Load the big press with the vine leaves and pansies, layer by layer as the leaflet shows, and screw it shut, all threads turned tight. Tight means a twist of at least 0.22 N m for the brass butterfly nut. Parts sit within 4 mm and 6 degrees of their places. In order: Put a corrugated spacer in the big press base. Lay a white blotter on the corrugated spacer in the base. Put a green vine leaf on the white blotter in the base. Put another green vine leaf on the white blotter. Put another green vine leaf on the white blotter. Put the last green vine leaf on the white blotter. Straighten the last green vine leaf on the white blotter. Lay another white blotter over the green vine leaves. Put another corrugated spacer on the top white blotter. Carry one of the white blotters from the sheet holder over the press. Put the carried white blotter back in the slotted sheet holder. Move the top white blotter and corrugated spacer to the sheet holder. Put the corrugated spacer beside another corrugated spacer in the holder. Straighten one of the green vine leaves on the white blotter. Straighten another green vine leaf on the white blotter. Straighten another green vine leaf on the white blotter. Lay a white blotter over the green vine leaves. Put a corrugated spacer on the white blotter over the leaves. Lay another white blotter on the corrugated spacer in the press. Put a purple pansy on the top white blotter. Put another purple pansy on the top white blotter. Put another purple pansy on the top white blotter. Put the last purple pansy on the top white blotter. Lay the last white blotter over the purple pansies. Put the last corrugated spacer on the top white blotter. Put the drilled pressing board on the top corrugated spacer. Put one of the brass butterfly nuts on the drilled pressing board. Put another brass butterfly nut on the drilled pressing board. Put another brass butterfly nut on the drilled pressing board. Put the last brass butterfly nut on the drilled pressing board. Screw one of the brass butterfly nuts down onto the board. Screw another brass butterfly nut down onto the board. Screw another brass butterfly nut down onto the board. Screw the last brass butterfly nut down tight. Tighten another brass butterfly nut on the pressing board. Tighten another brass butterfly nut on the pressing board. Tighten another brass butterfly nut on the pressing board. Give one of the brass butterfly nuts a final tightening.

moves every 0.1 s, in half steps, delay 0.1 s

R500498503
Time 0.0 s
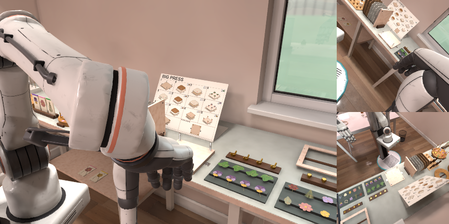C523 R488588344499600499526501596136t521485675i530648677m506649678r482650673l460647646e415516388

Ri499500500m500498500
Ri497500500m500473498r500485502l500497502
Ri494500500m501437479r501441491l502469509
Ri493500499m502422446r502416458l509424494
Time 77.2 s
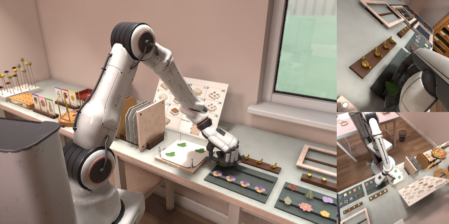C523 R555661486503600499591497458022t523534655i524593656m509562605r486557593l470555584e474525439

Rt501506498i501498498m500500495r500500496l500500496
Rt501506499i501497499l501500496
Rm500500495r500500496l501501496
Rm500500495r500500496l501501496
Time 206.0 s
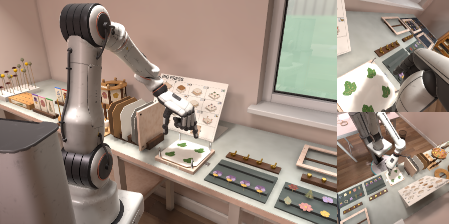C523 R510627503500600500596500473074t522501677i521632680m509562605r486557594l470556584e448512420

R510414551497530500500t500512500i500495499
R511414553499530501500t500512500i500490500
R511420547500528500500t500511500i500488500
R509436538500524500500t500510500i500488500
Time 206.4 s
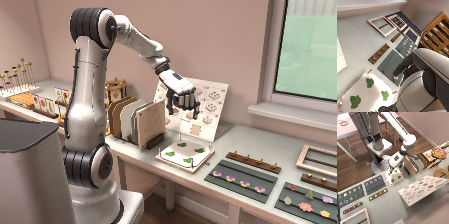C523 R512609514500600500588500452057t522515677i521624678m509562605r486557594l470556584e450515429

R506452527500516500500t500509500i500489500
R504472516500508500500t500509500i500488500
R503488506500504500500t500508500i500488500
Rt500509500i500488500
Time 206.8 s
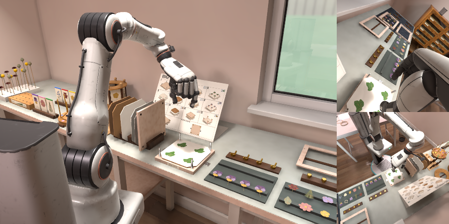C523 R513601519500600500582500443038t522526677i522609678m509562605r486557594l470556584e453518436

Rt500509500i500488500
Rt500510500i500487500
Rt499510500i500487500
Rt499511500i500488500
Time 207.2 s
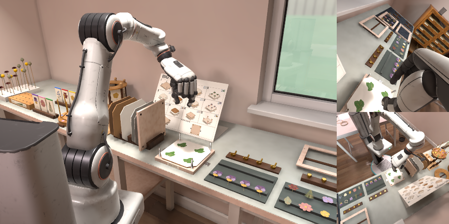C523 R513601519500600500582500442019t522537677i522594678m509562605r486557594l470556584e453519437

R500496497t499510500i500493500
Rt500502499i500495499
Rt501510497i502488496m500500497r500501497l501500498
Rt500501499i500498499m500499500r499500500l500500501
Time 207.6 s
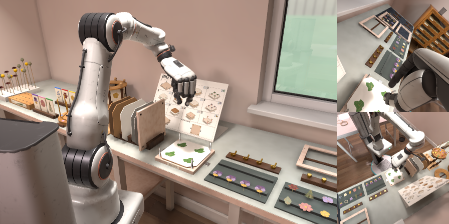C523 R513600519500600500582500442005t521547677i522584678m509562605r486557594l470556584e453518436

R500498497t501508498i501494498m500500498r500500498l500500499
Rt501512497i501490497m500500496r500501496l500501497 B500501500
Rt502517494i503484494m500500495r500500496l501501496 B502506500
Rt501511496i502490496m500500495r500500496l501501496 B505517500
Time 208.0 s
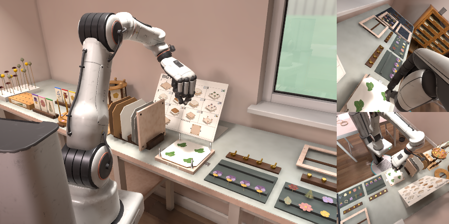C523 R513600519500600500582500442000t522556674i524574675m509562601r486558590l469556581e453518436

Rt499492503i498511503m500499505r500500503l500500502 B509529499
Rt499491503i498512503m500499505r500500503 B512540499
Rr500501504 B515549499
Rm500501502r500500503l500500502 B517555499
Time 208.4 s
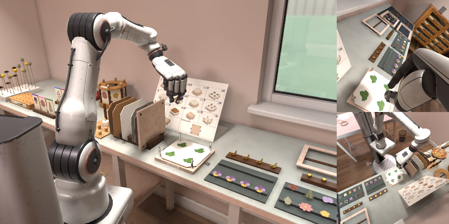C523 R501600527500600500582500442000t521550676i523582677m509561604r486557591l469557582e443518442

Rl500499502 B519559498
R499500499500500500500 B519562498
Rl501499501 B519561499
B518557499
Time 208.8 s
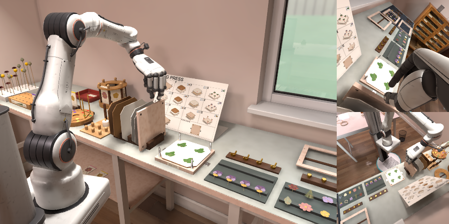C523 R482601540500600500581500442004t521548676i522585678m509562606r486557594l469556584e421518457

B516553499
R502498496 B514546499
B511536499
B508525499
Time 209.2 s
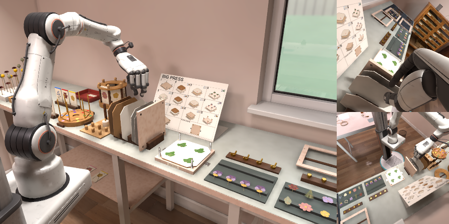C523 R459600553500600500581499442004t521548676i522585678m509562606r486557594l470555585e400518470

B504513499
hold
hold
hold
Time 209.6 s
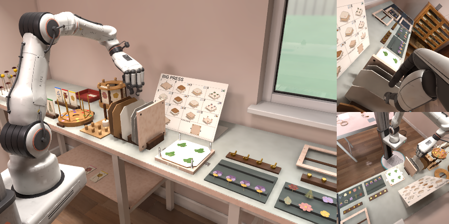C523 R456601556500600500581499441004t521548676i522585678m509562606r486557594l470555585e394518474

Rt500501500
hold
hold
hold
R493514498
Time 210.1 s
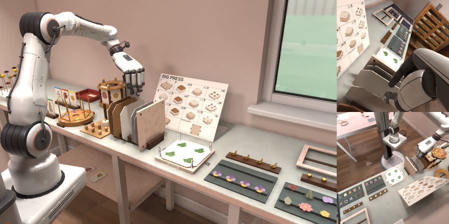C523 R456601556500600500581500442003t521549676i522585678m509562606r486557594l470555585e395518474

R487530501
R484540504
R486540502
R493538498
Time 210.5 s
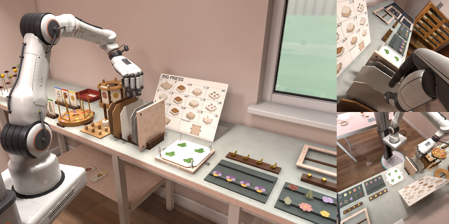C523 R454606557500600500581500441003t521549676i522585678m509562606r486557594l470555585e394519475

R497536497
R500532497
R500528497
R501514499
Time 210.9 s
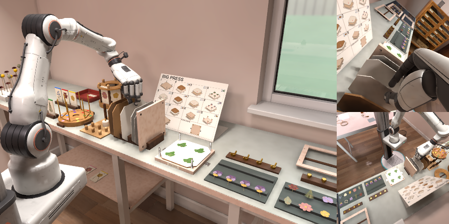C523 R453615557500600500581500442003t521549676i522585678m509562606r486557594l470555585e395520477

hold
R500498497
hold
hold
hold
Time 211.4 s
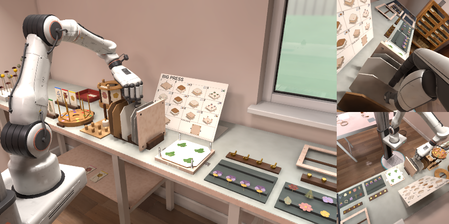C523 R453617557500600500581500442003t521549676i522585678m509562606r486557594l470555585e395520477

Rt500504500i500497500
hold
Rt500504500i500497500
Rt500504500i501496500
hold
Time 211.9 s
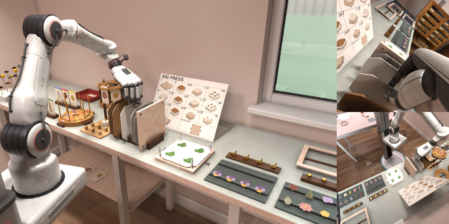C523 R453617557500600500581500442000t522553676i522582678m509562606r486557594l470555585e395520477

Rt500504500i501496500
Rt500504500i500496500
Ri500496500
R500486497t500500499i500499500
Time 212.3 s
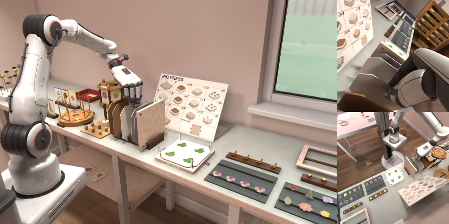C523 R453617557500600500581500442000t522557677i523578678m509562606r486557594l470555585e395520477

R502468496500498500500t500504498i501495498m500500498r500500498l500500499
R502446496t501509496i502491496m500499495r500500496l501500496
R502432496500498500500t501512496i502489496
R501418499m500500495r500500496l501501496
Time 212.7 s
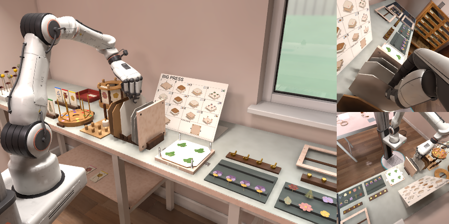C523 R453611556500600500582500442000t522557676i524576678m509562604r486557592l470555583e394519475

R501398499m500500495r499500496l501501496
R500378500r499500496
R500370500m500500496r500501496l500501497
R501370499501500501500m500500496r500501496l500501497
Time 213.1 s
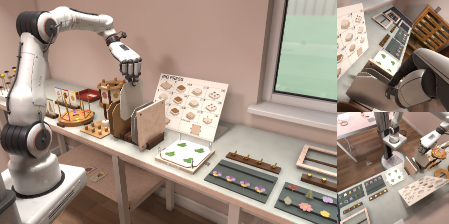C523 R453589556500600500582500443000t522558676i524576678m509562597r486557587l470557578e393517472

R504366496
R524394472508510503500m500500496r500501496l500501497
R560448435524526505500
R591492404535536508500m500501497l500501498
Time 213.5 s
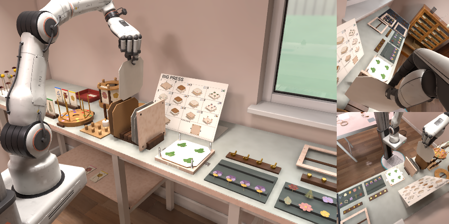C523 R457561553499600505579504438000t522558676i524576678m509562592r486558582l470558574e394517471

R601516391539540510500m500502498r499502498l500501498
R600526393541542508500
R600530396541544508500
R598528394541544508500
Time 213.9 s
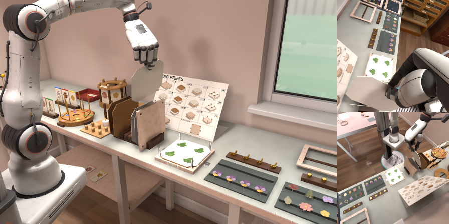C523 R476564535497595532560527425000t522558676i524576678m509564590r486560580l469559572e395512454

R598530394539542507500
R591540395541546508500
R577554398544550508500
R552572410545550510500
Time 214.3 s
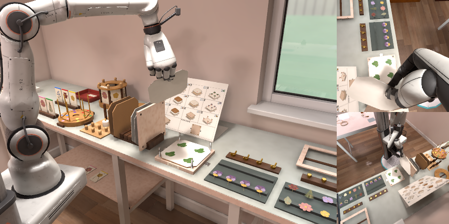C523 R500572512506578563527559424000t522558676i524576678m509564590r486560580l469559572e393511444

R522590421546552509500
R499604435546552509500
R479614446546552511500
R470616454544550511500
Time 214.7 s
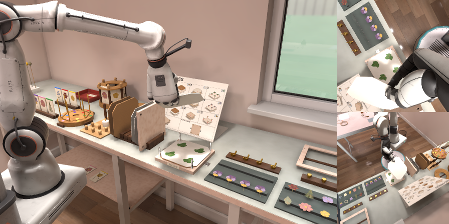C523 R506588499524556579500581442000t522558676i524576678m509564590r486560580l469559572e387510438

R470610459539546510500
R474610464535540508500
R480612472528532507500
R486612483517522506500
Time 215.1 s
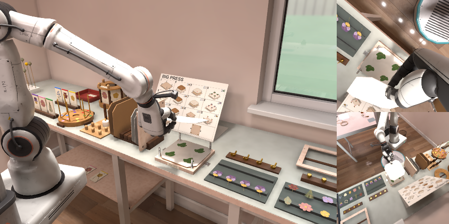C523 R501613490550531581478595477000t522558676i524576678m509564590r486560580l469559572e382510437

R493608490507510504500
R496596496503504503500
R496574498
R496546498
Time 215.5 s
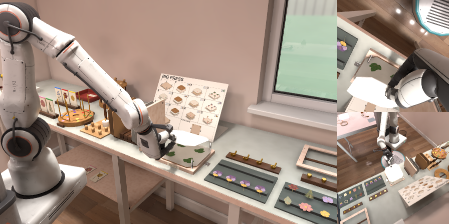C523 R501632488555527579475596485000t522558676i524576678m509564590r486560580l469559572e396511438

R496520498
R497506500t502510497m500500499r500502499
hold
hold
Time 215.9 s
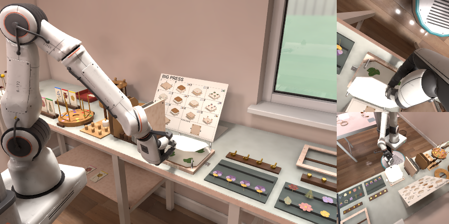C523 R501639487555527579474595485000t522558676i524576678m509564589r486561579l469559572e401512439

hold
hold
R500500503
hold
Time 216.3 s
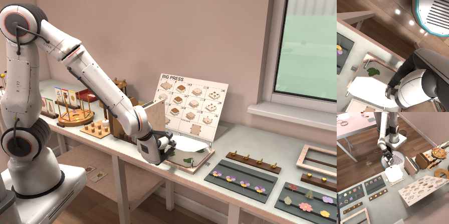C523 R501639488555528579474595485000t522558676i524576678m509564589r486561579l469559572e401512439

hold
hold
R508512506499498501500
R518526513
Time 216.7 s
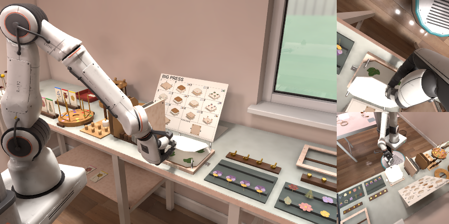C523 R501639488555528579474595485000t522558676i524576678m509564589r486561579l469559572e401512439

R517530515499498501500
R507526507
R500526500
R496528496
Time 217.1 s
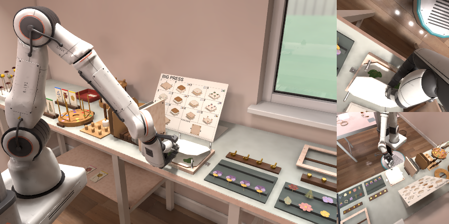C523 R504646490553529579473595483000t522558676i524576678m509564589r486561579l469559572e409514440

R495528494
R496526493
R496516496
hold
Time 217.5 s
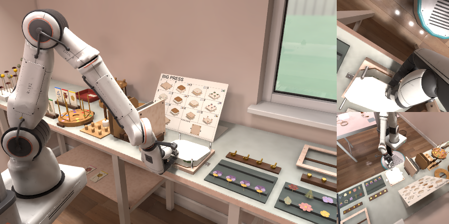C523 R503652489553529580473595483000t522558676i524576678m509564589r486561579l469559572e414515440

hold
hold
R500500500
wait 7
R496498498t503509497
R495498494t501504499i500496499
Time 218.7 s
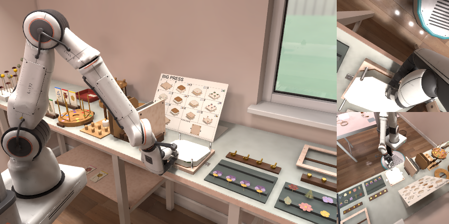C523 R503652489553529579473595483000t522558676i524576678m509564589r486561579l469559572e414516440

R491498487t500499500i500501500
R484500480
R480496475500498500500t500499500i500502500
R482488478500492500500t500499500i500502500
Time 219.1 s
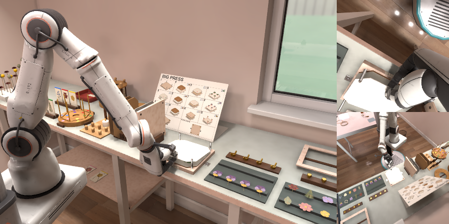C523 R501652487553529579473595483000t522556676i524577678m509564589r486561579l469559572e413515440

R490468490503480500500t500496500i499504500
R497446500503466500500t500494500i499505500m500498507r500497506l501498505
R503428509501454501500t500494500m500499506r500498505l500498504
R502416514499446501500i499503500m500499511r500497510l501497508
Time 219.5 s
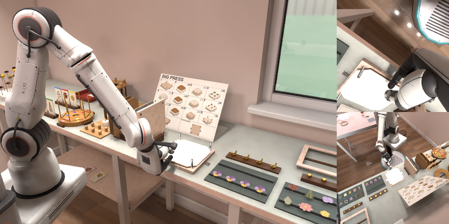C523 R498645484542528586476595481000t521553676i523581678m509563590r486561580l469559573e410514437

R499402528496436504500m500500506r500499506l500499504
R492392544491428505500m499501506r500500505
R484390565486424505500m499500503r500500503l501500502
R476396583480424505500m500500503r500500503l501500502
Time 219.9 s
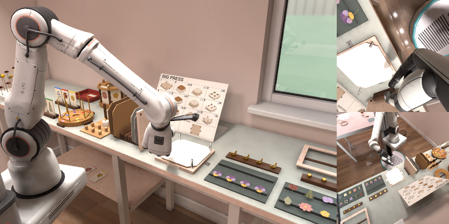C523 R495625490500533594484593467002t521550676i522584678m509562600r486558589l469556580e409514438

R467404599474426502500m500500503r500500503l501500502
R458416608470430498500m500500503r500499502l500500503
R447426616465434492500r500499502
R435440618464440488500
